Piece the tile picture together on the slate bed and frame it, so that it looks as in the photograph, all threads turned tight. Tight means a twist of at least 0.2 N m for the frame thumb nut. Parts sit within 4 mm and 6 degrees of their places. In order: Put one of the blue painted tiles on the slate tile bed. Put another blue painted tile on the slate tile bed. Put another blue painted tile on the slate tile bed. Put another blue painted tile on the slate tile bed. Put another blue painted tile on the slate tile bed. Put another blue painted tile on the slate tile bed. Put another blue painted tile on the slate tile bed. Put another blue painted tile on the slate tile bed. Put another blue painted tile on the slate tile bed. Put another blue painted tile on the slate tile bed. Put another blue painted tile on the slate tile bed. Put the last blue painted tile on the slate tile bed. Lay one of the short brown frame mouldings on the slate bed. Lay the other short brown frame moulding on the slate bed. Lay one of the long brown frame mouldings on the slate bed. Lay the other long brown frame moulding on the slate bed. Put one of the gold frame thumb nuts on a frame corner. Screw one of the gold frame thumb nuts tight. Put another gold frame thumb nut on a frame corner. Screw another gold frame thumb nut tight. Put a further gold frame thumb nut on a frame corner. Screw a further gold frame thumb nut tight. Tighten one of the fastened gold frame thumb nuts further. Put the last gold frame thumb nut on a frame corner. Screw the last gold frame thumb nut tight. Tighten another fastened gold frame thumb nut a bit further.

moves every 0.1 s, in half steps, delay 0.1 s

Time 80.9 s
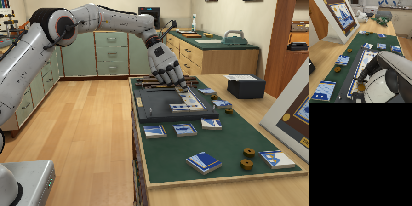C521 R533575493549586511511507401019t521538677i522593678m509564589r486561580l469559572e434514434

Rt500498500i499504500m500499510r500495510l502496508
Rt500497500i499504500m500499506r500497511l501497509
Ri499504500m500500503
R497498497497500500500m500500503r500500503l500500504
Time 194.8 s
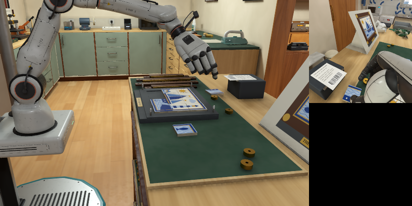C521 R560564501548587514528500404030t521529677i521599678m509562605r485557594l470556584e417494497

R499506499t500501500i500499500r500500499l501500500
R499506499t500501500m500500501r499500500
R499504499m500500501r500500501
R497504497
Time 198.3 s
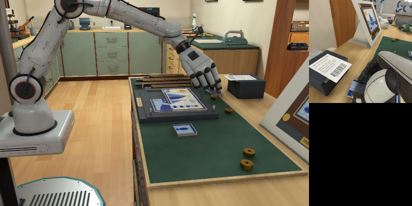C521 R566579503548587514527500404017t522539676i522594678m509562605r486557593l470556584e426499499

Rt502528491i504471490r500500496
Rm500500495r500500496l501501496
Rm500500495r500501496l501501496
R499496499t502527492i504472491r500501496
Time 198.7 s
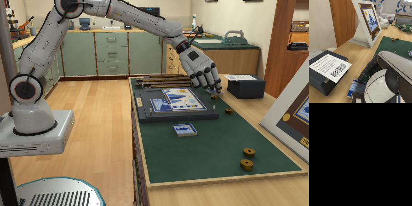C521 R566579503548587514527500404017t522539677i521594678m509562599r486557588l470557579e426499499

R499494499i504473491m500500496r500501496l500501497
R499490499t502526492m500500496r500501496l500501497
R497484500t502525492i504475492m500500496r500501496l500501497
R497470500t502524493i504476493m500501496r500501497l500501497
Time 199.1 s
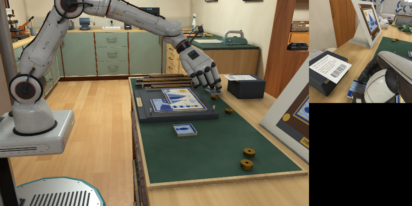C521 R566578503548587514527500404017t521539677i521594678m509562593r486558583l469558575e425498499

R497454500r499502497
R499442499t502523493i503477493m500502498
R499442499
R499460499t502522494i503478493m500501499r500502499
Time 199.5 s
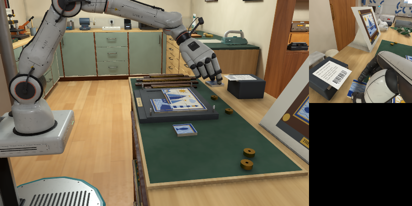C521 R566569503548587514527500404018t521539677i521594678m509563590r486560580l469559573e423497499

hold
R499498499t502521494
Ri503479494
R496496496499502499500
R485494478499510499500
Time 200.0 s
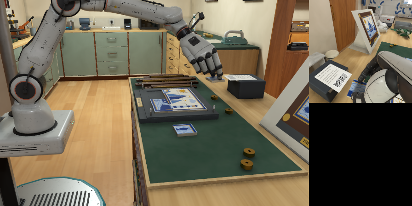C521 R566565503548587514527500404018t522539677i521594678m509564589r486561579l469559572e423497499

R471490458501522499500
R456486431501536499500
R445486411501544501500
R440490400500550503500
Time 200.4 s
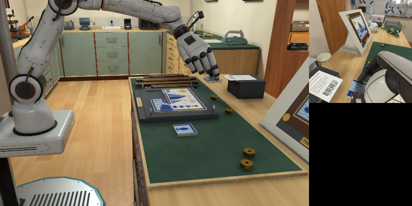C521 R561564494551586506512500401016t522540676i522592678m509564589r486561579l469559572e420495498

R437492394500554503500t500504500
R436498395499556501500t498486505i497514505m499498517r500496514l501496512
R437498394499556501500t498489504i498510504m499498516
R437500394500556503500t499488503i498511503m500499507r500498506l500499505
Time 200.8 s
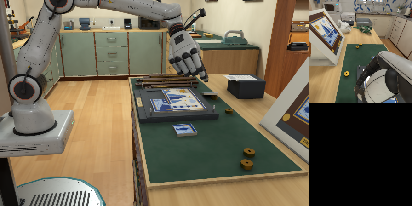C521 R547562471550586488474501403000t523555673i523578675m509562593r486559583l469557575e419494495

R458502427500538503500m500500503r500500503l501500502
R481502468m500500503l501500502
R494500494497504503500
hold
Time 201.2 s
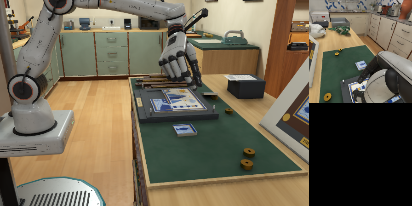C521 R538562455544586476450501413010t522544676i522589678m509561605r486557593l470555584e421495492

hold
R504492507501480501500t500494500i500506500
R511486517504460504500t500491500i500509500m499501500
R514480523504446507500t500493500
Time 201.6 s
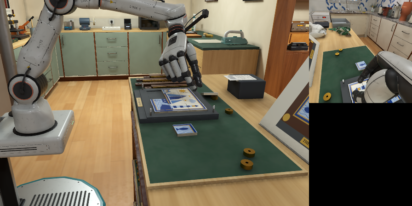C521 R539561457545587480458500409016t522540676i522592678m509562606r486557594l470555585e417493491

R519482529503436511500
R520484533503430511500
R523488533501430510500
R522490532498432510500
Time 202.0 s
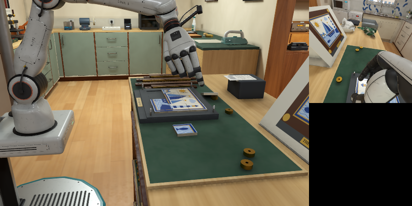C521 R544559464541591502504501400024t521535676i522598678m508562606r486557594l470555585e408490489

R522492532498434510500
R522492529497438508500
R521494527497444506500
R519494526496448504500
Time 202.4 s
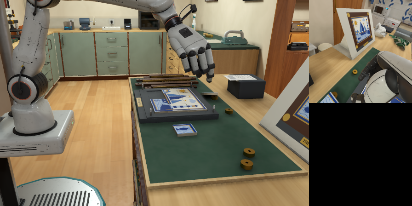C521 R548558471529595516545501411024t521535676i522598678m508562606r486557594l470555585e407489488

R516496526496450504500
R516496523496454504500
R518498524497454503500
R516500526496454501500
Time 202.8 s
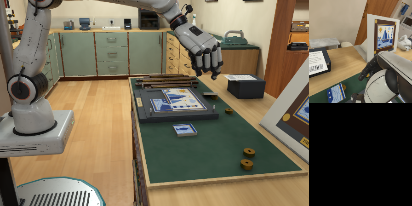C521 R552558478515597521577502436024t521535676i522598678m508562606r486557594l470555585e411491486

R515506524494454503500
R516508526493456501500
R516512526494456500500
R516514526494454500500
